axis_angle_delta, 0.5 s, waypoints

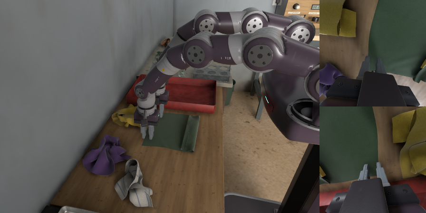R 565 -122 797, 1 0 -100, 100 3 1, 24. L 565 45 800, 1 -1 -100, -100 -4 -1, 21. Base. Camera 319 734 1419, 22 -81 -55, -97 -26 -2

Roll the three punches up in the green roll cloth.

right position: 0.0 0.0 -0.1; rotation: -0.03 0.15 0.99 0.5; gripper: 2.1
left position: 0.0 0.0 0.0; rotation: 0.64 0.77 0.05 0.6
base: 0.0 0.0 0.0
